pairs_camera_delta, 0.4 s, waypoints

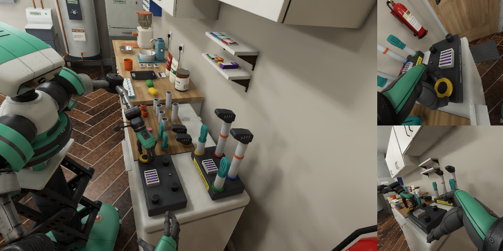R -109 331 676, -39 -18 90, 76 -61 21, 96, tips 15 -12 123, 21 106 124, 4 106 125, -13 107 122, -28 104 102. L -211 150 1031, -12 79 61, -76 -47 46, 49, tips 16 -16 124, 24 -79 125, 6 -79 125, -10 -43 56, -22 -42 51. Base. Camera 857, 12 -79 -60

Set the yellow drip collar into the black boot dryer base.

R: position x=+0 y=+0 z=+0 thumb thumb_x=+0 thumb_y=+0 thumb_z=+0 | L: position x=-2 y=+8 z=+6 grip=-15 thumb thumb_x=+1 thumb_y=-17 thumb_z=-3 index index_x=-1 index_y=+8 index_z=-1 middle middle_x=+0 middle_y=+8 middle_z=-2 ring ring_x=+0 ring_y=+0 ring_z=+0 little little_x=+1 little_y=+1 little_z=+0 | base forward=+0 left=+0 turn_left=+0.0
